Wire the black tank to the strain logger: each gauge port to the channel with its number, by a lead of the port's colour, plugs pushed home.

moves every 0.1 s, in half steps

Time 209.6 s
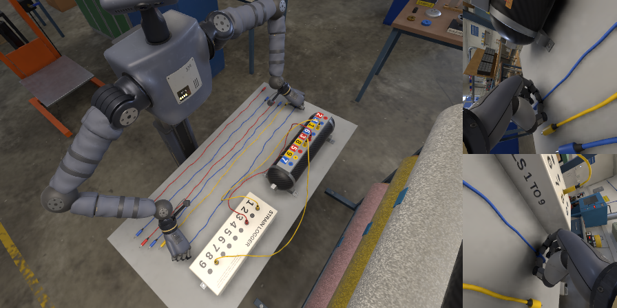C559 R428745284472590468573498432001t518535606i519557607m506544571r490540563l479540556e355658313 L571744471526591534419501559001t518466605i519443607m507456570r491460562l479461556e535632511

R505470494m500500497l500500498 L505480494m500500497r499500497l500499498
R510454490t500506498m500500497r500500497l500501498 L509466489m500500497l501499498
R517442489m500500497r500500497l500501498 L511450480m500500497r500499497l500499498
R521436488502498499500 L511436470
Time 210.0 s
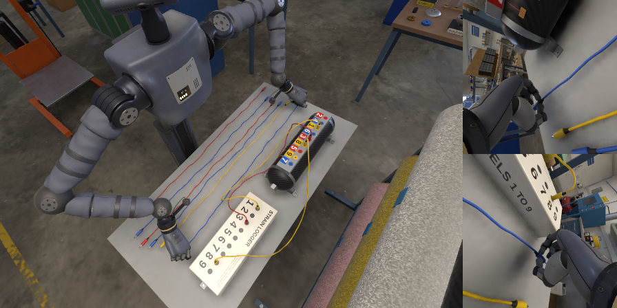C559 R431735282472590468573498432001t517535606i519557608m506544567r491540559l479540554e355652310 L572737468526591534419501559001t518466606i519443607m507456566r490460559l479460553e533628514

R524436489503498498500m500500497r500501498l500501498 L511426456498502504500i501506497m500500497r500499498l500499498
R527438489511496495500 L506420445492504510500
R528444491517492493500 L499420438489506515500
R528452495522490493500m500501498r499501499l500501499 L492424435487508516500m500499499r500499499l500499499
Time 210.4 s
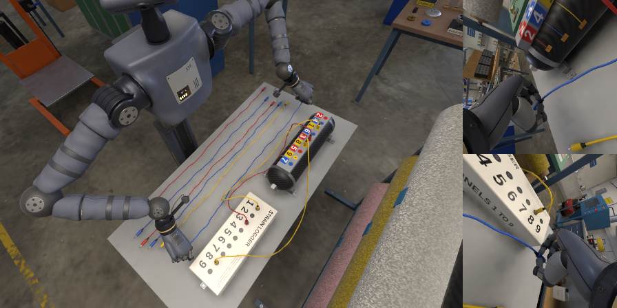C559 R436722280476594474576501435001t517535606i519557608m506544564r491541558l478541552e355642305 L573720456521594528421499561001t518466606i518443607m507456564r490459557l479459551e529623518

R528456498523490491500 L487428431485510517500
R526458499522490490500 L482432428485510520500
R526464499522490490500r500501499 L478434425485508520500
R526466499522490490500 L475438425485508520500
